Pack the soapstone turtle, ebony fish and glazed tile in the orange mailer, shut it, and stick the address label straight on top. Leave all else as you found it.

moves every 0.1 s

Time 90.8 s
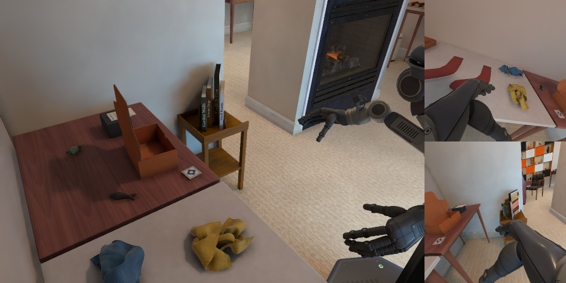C534 R591648490425563480465489593096t515488623i521606624m504606625r487607622l472604602e681643415 L586637369439555557566494575096t515512623i521394624m504394625r487393622l472396602e693661357

R501500500 L501500500
Lm500502500
Li498500500m500519499r500511501l500502501
Li496500500m500544485r500542494l502524507
Li495500500m502556462r502564467l506554496
Li496500500m502543456r503553448l507562468
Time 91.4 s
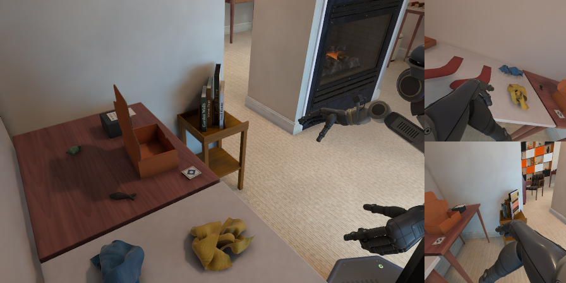C534 R591649490425564480465489593096t515488623i521606624m504606625r487607622l472604602e681643415 L586637369439555557566494575077t515512623i517395624m505446601r488448605l475435607e694661357

Lm502520467r502526452l504540454
Ll502514464
Lm500502493r500500492
Lm500500495r500499497l501500497
Rm500498500 Ll501500498
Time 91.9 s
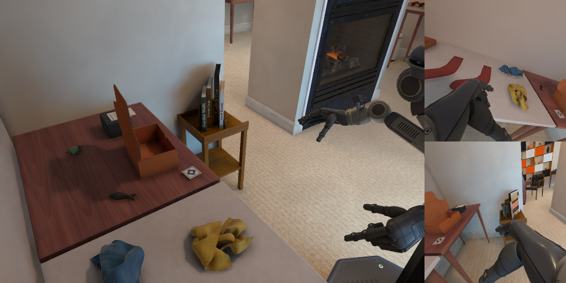C534 R591649490425564480465489593096t515488623i521606624m504606625r487607622l472604602e681643415 L586637369439555557566494575072t515512623i515395624m506457575r490460567l479462563e694661357

Ri498500500m500481499r500489501l500498501 Ll501500498
Ri496500500m500456485r500458494l502476507
Ri495500500m502444462r502436467l506446496 Ll500500498
Ri496500500m502457456r503447447l507438468
Rm502480467r502475452l504460454
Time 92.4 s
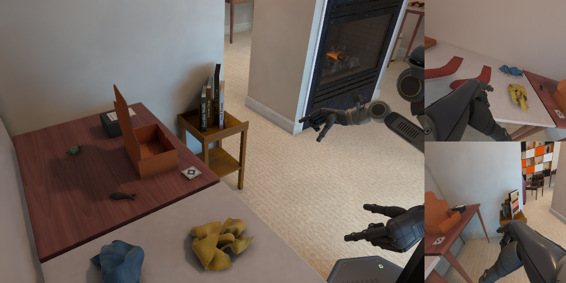C534 R591649490425564480465489593072t515488623i516605624m506546586r490540582l478542588e681643415 L586637369439555557566494575072t515512623i515395624m506457574r490460566l479462561e694661357

Ll500499499
Rm500498493l501500485
Rt500501500i500497501m500500495r500500497l501500494 Lt500499500i500503501
R498501502502498500500t500509501i500486501l501500496 L500499500498502501500t500491501i500514501
R495502505505496500500t500512501i500484499 L499499500495505503500t500489501i500516499
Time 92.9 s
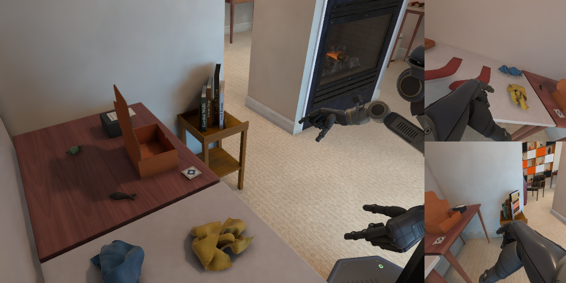C534 R590649491426564480463487592062t515493624i515596626m506543574r490540566l479539560e681643416 L586637369440555557567497574062t515507624i515404625m506457574r490459566l478461560e694661357

R491504509509494500500t500514500i500486496 L499501500492508506500t500486500i500514496
R487507511512492500500t500512494i500488485 L499503500490511507500t500488494i500512485
R485509513514490500500t500513487i500490484 L499503499489512508500t500487487i500510484
R483509515514490500500t501512484i500497492 L498503499489513508500t501488484i500503492
R479511519514490501500t500507492i499501500 L498503499489513508500t500493492i499499500
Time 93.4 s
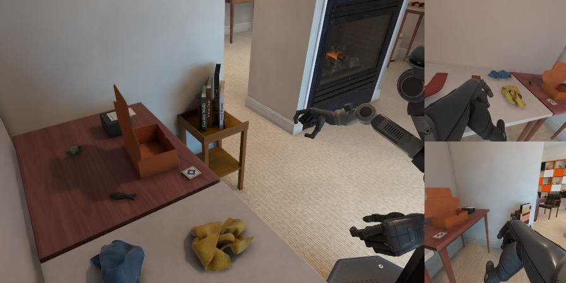C534 R582653498429568483449466579033t516514611i515580610m506544574r490540566l479539560e680653428 L585639369445559559580519556034t516487611i515420610m506457574r490459566l478461560e699658357

R475513522514490501500t500507498i501493497m500500499r500500499l500500499 L498503499489513509500t500493498i501507497m500500499r500500499l501500499
R473512524514491501500t500501497i501497496m501500500r500500501l501500500 L498503500489512509500t500499497i501503496m500500501r500501500l501500500
R473508524513492501500t500503499i501496500m500500499r500501500l500500499 L498503500489512508500t500497499i501503500m500500499r500500499l500500499
R477499521512492501500t501508495i501494497m500500497r500501498l500500498 L498504499488513508500t501492495i501505497m500500497r500500497l500500498
R484486516512492501500t500499499i500502500m500500501r500500501l500500501 L497504499488513508500t500501499i500498500m501500500r500500501l500500501
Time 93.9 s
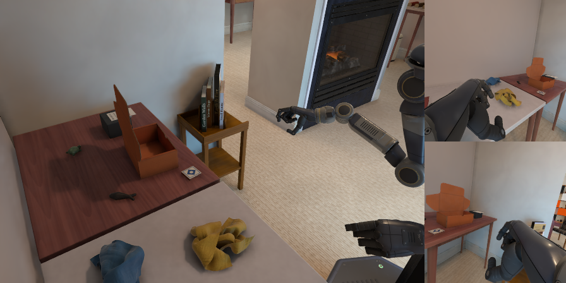C534 R568657510430571488438448559022t516521608i517573608m506544572r490541565l478539558e670662447 L583641368449564558586541530023t516480608i517426608m506456572r490460564l478461558e699658355

R490472509513492500500r500500501l500500501 L497504499489513508500m500500501l500500501
R494461504513492499500 L498504498489513508500i499495501r500500502
R498454500514491499500 L497506498489512508500
R502451497514491498500 L496507498489512509500
R504451496514491498500 L495509497489513509500
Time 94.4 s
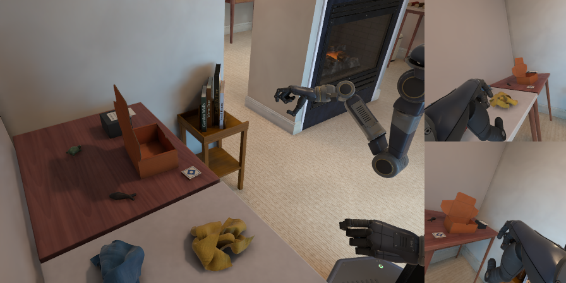C534 R566634511433574496429438533030t516516607i516578608m506544575r490541566l478539560e658665462 L581645367453568556582558499030t516484608i516422608m506457574r490460566l478461560e692661356

R504453495513490499500 L495511497489513508500
R503460494512491499500 L498512496489512507500
R503469495510493499500 L502512495491510506500
R503480497506496500500e490495521 L509508495492509506500
R502491499502498500500 L516502496491510507500
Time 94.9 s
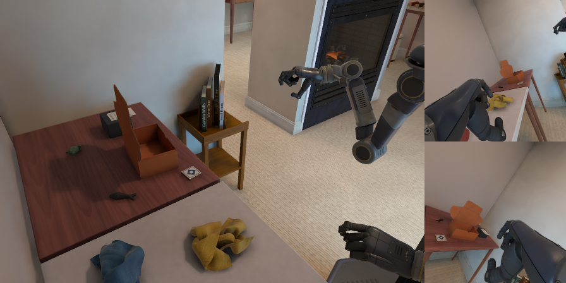C534 R567618509435576501425435512030t516516607i516578608m506544575r490541566l478539560e646662478 L582650365455572553571565472030t516484607i516422608m506457574r490460566l478461560e685663358

L519498497489511507500
L518496498489511507500
L515495499489512508500
L513495500489512508500
L510496500490511507500
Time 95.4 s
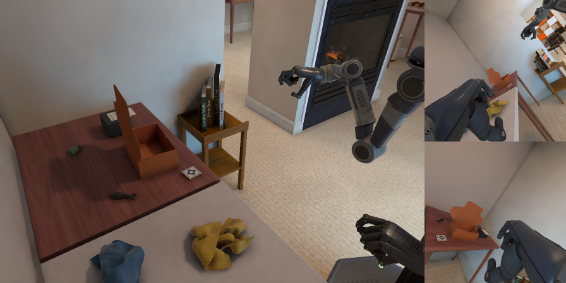C534 R567618509435576500425435512030t516516607i516578608m506544575r490541566l478539560e646662479 L590648364455576547552565445030t516484607i516422608m506457574r490460566l478461560e680664360

L507498499491509505500
L505499499494506503500
hold
hold
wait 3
R502499499
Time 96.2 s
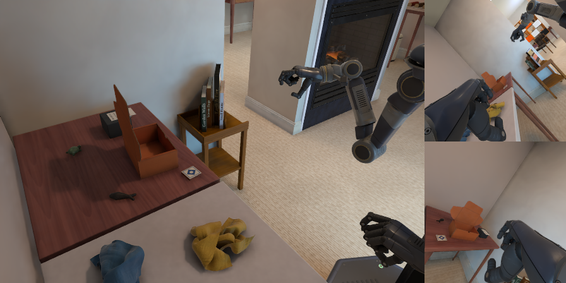C534 R567618509435576500425435512030t516516607i516578608m506544575r490541566l478539560e646662479 L592648364455577545546563437030t516484607i516422608m506457574r490460566l478461560e675665361

hold
hold
R501499500
B501499501
B503495502
B505490505
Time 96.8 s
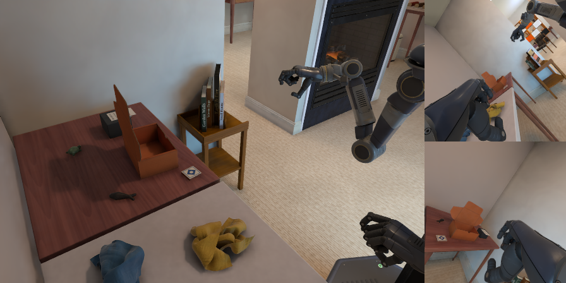C534 R567617509435576500425435512030t516516607i516578608m506544575r490541566l478539560e645662480 L591648364455577545546563437030t516484607i516422608m506457574r490460566l478461560e674665362

B508484507
B510479510
B513475512
B516470515
B518466517
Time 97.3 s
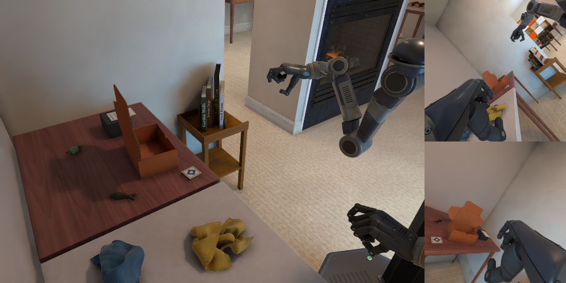C534 R557618515435576498425435509030t516516607i516578608m506544575r490541566l478539560e635662489 L587648371454577543548563439030t516484607i516422608m506457574r490460566l478461560e669665372

B520462519
B522458520
B525454522
B527450524
B528447526
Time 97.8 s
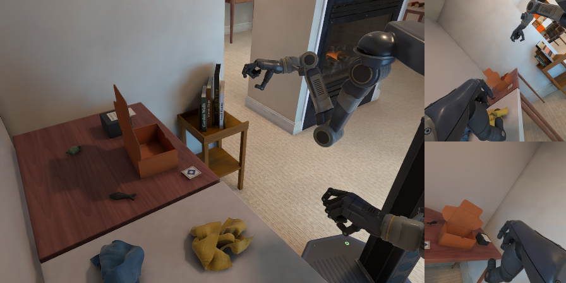C534 R532617527435576492424435503030t516516607i516578608m506544575r490541566l478539560e613662507 L574648386450577539553563443030t516484607i516422608m506457574r490460566l478461560e657665393

B529445527
B531443528
B533440529
B534438531
B534437531
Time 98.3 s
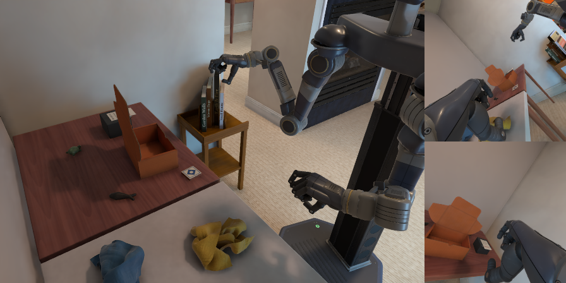C534 R499618539436576485424435494030t516516607i516578608m506544575r490541566l478539560e582662528 L556648403446577533559563450030t516484607i516422608m506457574r490460566l478461560e638665420

B535436531
B535435532
B535435532
B535435532
B535436531
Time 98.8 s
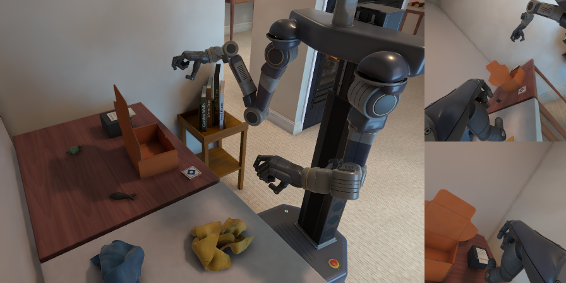C534 R461618549439576478425435485030t516516607i516578608m506544575r490541566l478539560e545662547 L534648421443577526565563457030t516484607i516422608m506457574r490460566l478461560e613665447

B535437531
B534438530
B533440530
B531442529
B530444527
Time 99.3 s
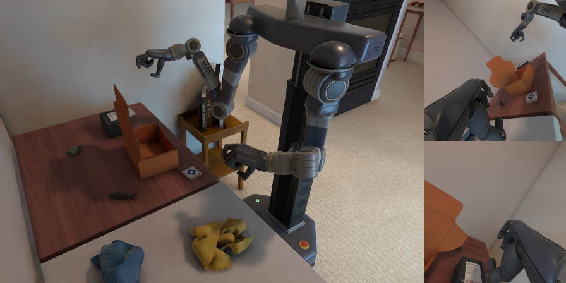C534 R424618553442576471428435477030t516516607i516578608m506544575r490541566l478539560e507662561 L511648434440578520569563465030t516484607i516422608m506457574r490460566l478461560e587665469

B528447526
B527450525
B525453523
B523457521
B520461519
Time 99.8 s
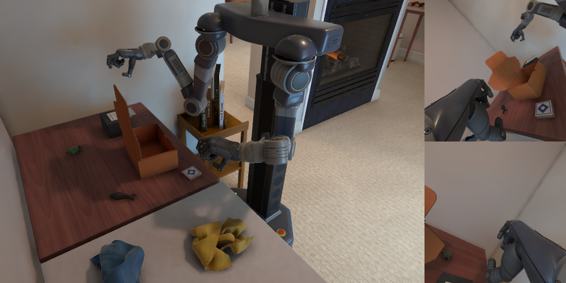C534 R394618553445576465430435470030t516516607i516578608m506544575r490541566l478539560e477662569 L492648443438578514572563471030t516484607i516422608m506457574r490460566l478461560e565665485

B518465517
B516470515
B514475512
B511479510
B508484508
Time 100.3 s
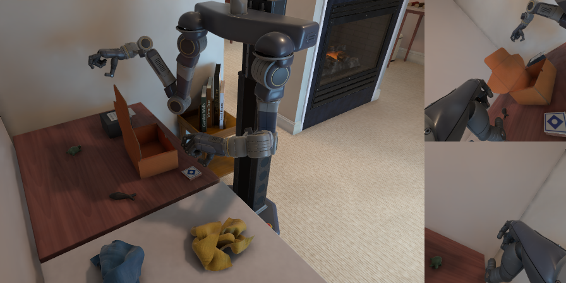C534 R377618552446576463432435466030t516516607i516578608m506544575r490541566l478539560e459662573 L481648447438578511574563475030t516484607i516422608m506457574r490460566l478461560e551665493

B505489506
B503494503
hold
hold
hold
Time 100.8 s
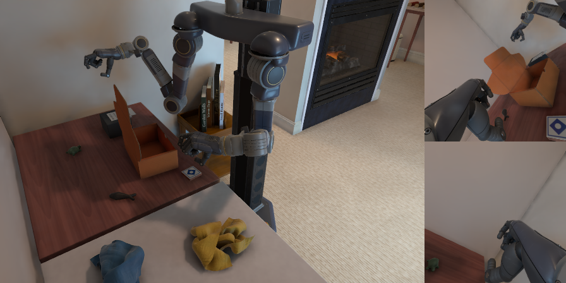C534 R374618552447576462432435466030t516516607i516578608m506544575r490541566l478539560e455662573 L479648448438577510574563476030t516484607i516422608m506457574r490460566l478461560e548665495

hold
hold
L491501494
L480503486498501501500
L469504479494503502500
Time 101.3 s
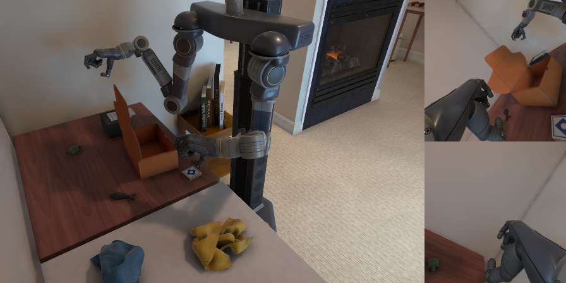C534 R374618552447576462432435466030t516516607i516578608m506544575r490541566l478539560e455662573 L475649445437577510574563475030t516484607i516422608m506457574r490460566l478461560e543665492

L462505474491505503500
L461507474488507503500
L462508476485508503500
L463511478484509502500
L461514481485510500500
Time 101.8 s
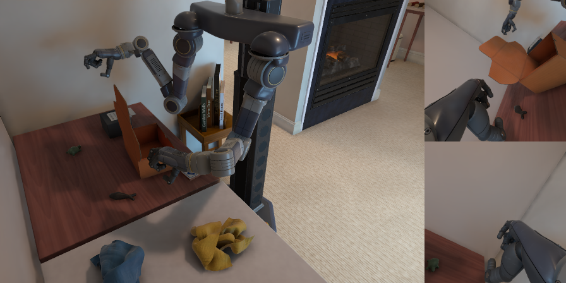C534 R374618552447576462432435466030t516516607i516578608m506544575r490541566l478539560e455662573 L453653431434576501565558451030t516484607i516422608m506457574r490460566l478461560e521661480

L460518483486511498500
L460521486487512497500
L462521493488512496500
L464520501489513495500
L468519510490513494500
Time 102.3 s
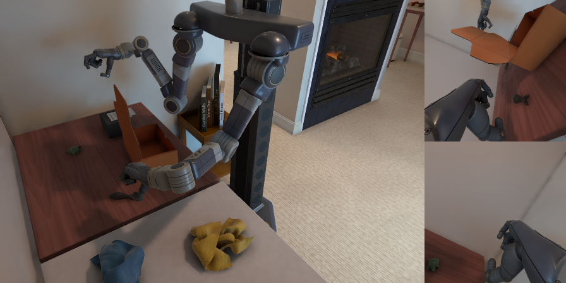C534 R374618552447576462432435466030t516516607i516578608m506544575r490541566l478539560e455662573 L431665426440580499554539425030t516484607i516422608m506457574r490460566l478461560e508652468

L472517515491513493500
L478514517492514493500
L483511516491514494500
L489508512490514495500
L492506509490514496500
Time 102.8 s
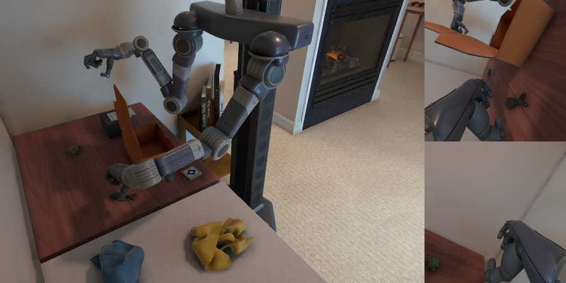C534 R374618552447576462432435466030t516516607i516578608m506544575r490541566l478539560e455662573 L420673433450586499535519408030t516484607i516422608m506457574r490460566l478461560e501645464

L495505506490514497500
L497504504490513497500
L499502502491511498500
L501501502493509499500
L501500501496505500500
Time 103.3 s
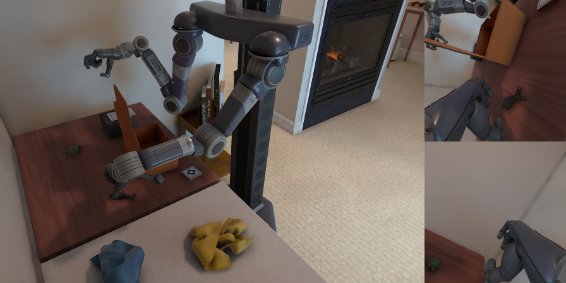C534 R374618552447576462432435466030t516516607i516578608m506544575r490541566l478539560e455662573 L418675435453588495514501401030t516484607i516422608m506457574r490460566l478461560e497641460

hold
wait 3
L502499500
hold
L502499501
L502499501
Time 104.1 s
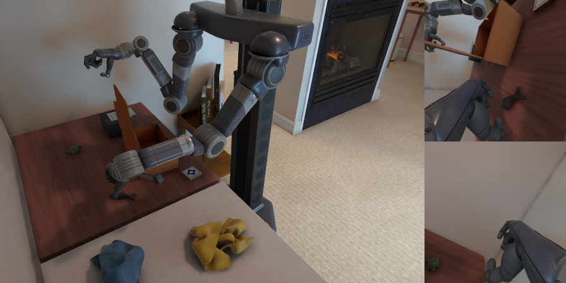C534 R374618552447576462432435466030t516516607i516578608m506544575r490541566l478539560e455662573 L418675435453588494513500401030t516484607i516422608m506457574r490460566l478461560e497641460

hold
hold
L501507503500501500500
L500514505500503499500
L500519504
L501518501
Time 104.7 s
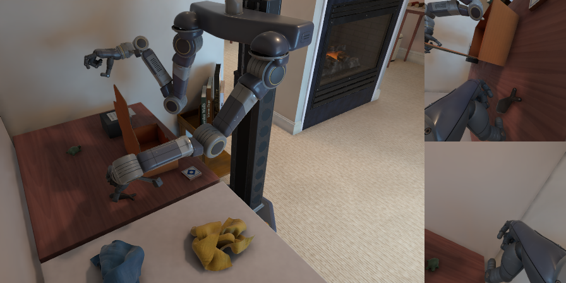C534 R374618552447576462432435466030t516516607i516578608m506544575r490541566l478539560e455662573 L418679437454589495510500400030t516484607i516422608m506457574r490460566l478461560e497641461

L502515501
L501510500
L501505500
hold
hold
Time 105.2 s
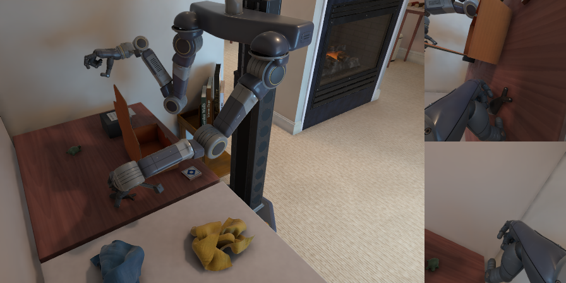C534 R374618552447576462432435466030t516516607i516578608m506544575r490541566l478539560e455662573 L418685437454589495510500400030t516484607i516422608m506457574r490460566l478461560e498642461

hold
L501500500
L501502500
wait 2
Lt500498499i500504499
Lt501496499i501504500
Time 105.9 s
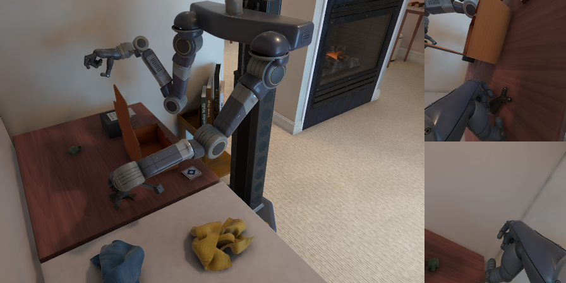C534 R374618552447576462432435466030t516516607i516578608m506544575r490541566l478539560e455662573 L418686437454589495510500400030t516484607i516422608m506457574r490460566l478461560e498642461

Li501505500
Lt501495500i501505500
Li500505500
Lt500497500i500505500
Lt500498500i500505500
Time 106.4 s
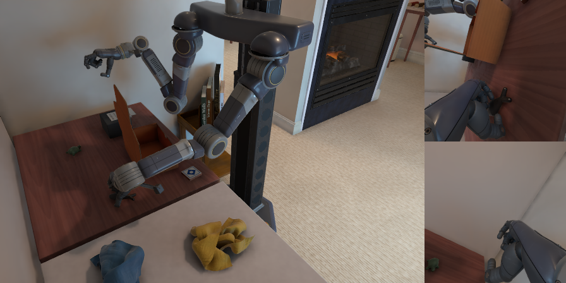C534 R374618552447576462432435466030t516516607i516578608m506544575r490541566l478539560e455662573 L418686437454589495510500400020t517478607i517430608m506457574r490460566l478461560e498642461

Li501505500
Lt500497500i500505500
Lt500496500i500505500
Lt500500499i500501500
Lt500498499i500503499m500500499r500500499l501500499
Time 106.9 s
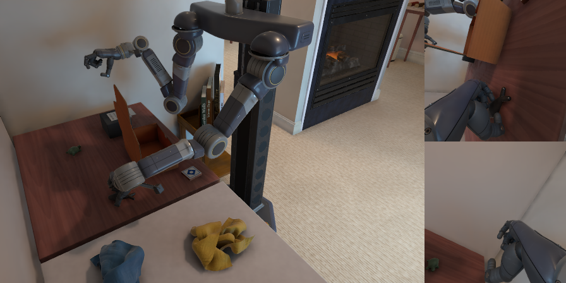C534 R374618552447576462432435466030t516516607i516578608m506544575r490541566l478539560e455662573 L418686437454589495510500400016t517476607i517434608m506457574r490460566l478461560e498642461

Lt500495498i501505498m500500497r500500497l501500497
Lt501496499i501504498
Lt500498499m500500497r500500497
Lt500500499i500502499m500500497r500500497l501500497
Lm500500497
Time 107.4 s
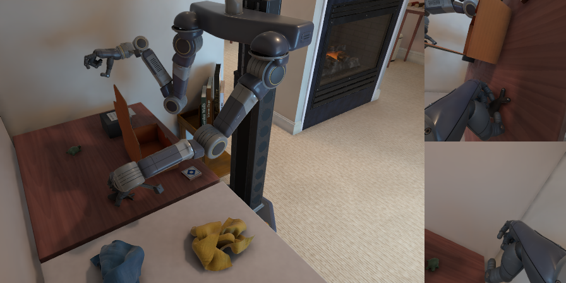C534 R374618552447576462432435466030t516516607i516578608m506544575r490541566l478539560e455662573 L418686437454589495510500400015t517475606i518435607m506456570r490460562l479461556e498642461

Lm500500497r500499498l500499498
Lt500498500i500503500
L501498500
L501489500e497498503
L502480499499498501500
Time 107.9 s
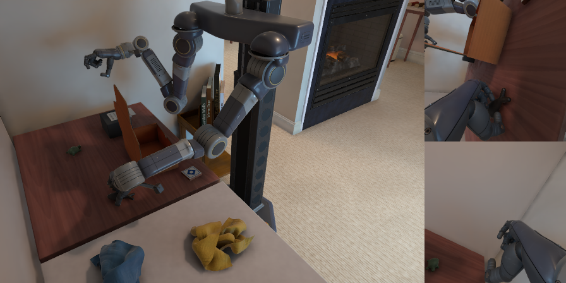C534 R374618552447576462432435466030t516516607i516578608m506544575r490541566l478539560e455662573 L418685437454589495510500400014t517475607i517435608m506456567r490459560l479460555e498642461

L506480497498493501500
L511484492498487502500
L516484487496485503500
L520483484495484505500
L522482482494484506500t500498499i501504498r500499499l500500499
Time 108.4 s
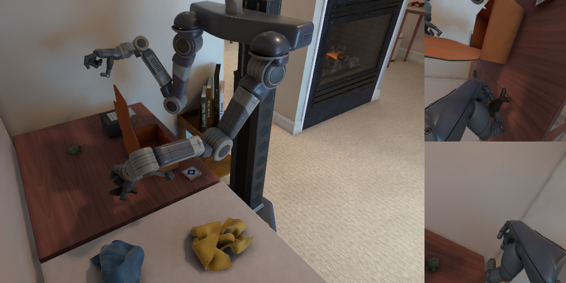C534 R374618552447576462432435466030t516516607i516578608m506544575r490541566l478539560e455662573 L424674431452585479532495405014t517474607i517435608m506457567r490459560l479460555e504649467

L522482480494484507500
L523482479494485507500m500499499
L524482480494485508500t499499499
L526482483494485508500
L528483488494485508500
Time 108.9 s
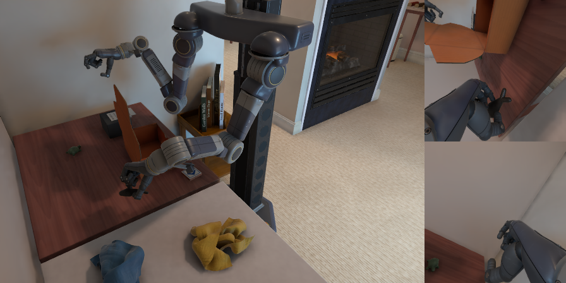C534 R374618552447576462432435466030t516516607i516578608m506544575r490541566l478539560e455662573 L436664420450575456559492420014t517474607i518435608m506456566r490458559l478460554e514657473

L531484496495485509500i500503499
L534485506496485509500
L536488520498487507500t500497498i501504498r500500499
L536491532499489505500i501505498m500500499l500499499
L534495540500491504500t500496498m500500498r500499498
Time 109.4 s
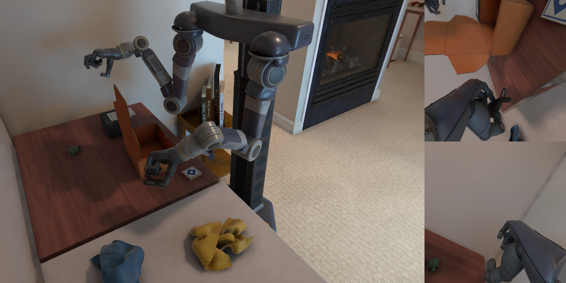C534 R374618552447576462432435466030t516516607i516578608m506544575r490541566l478539560e455662573 L455657425454565439578497438014t517474607i518435608m506456566r490458559l478460553e535664486

L529498545502493502500t500496498i501506497l500499498
L523499548505493501500t500495498i501507497m500500498r500499498
L516499549508491500500
L506499547510489498500t500494498i501508498
L498498543512488497500
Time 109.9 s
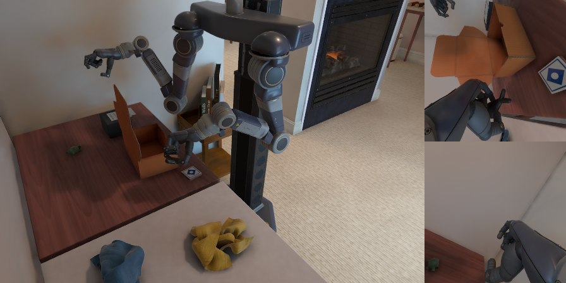C534 R374618552447576462432435466030t516516607i516578608m506544575r490541566l478539560e455662573 L465656451464571439587503452011t517473606i518438607m506455563r490457557l478459551e561663495

L490498536513488497500t500494498
L485498530513487496500t500493498i501506498r499499499
L481498525513487495500
L479497522513488494500m500499499
L478497520512488494500
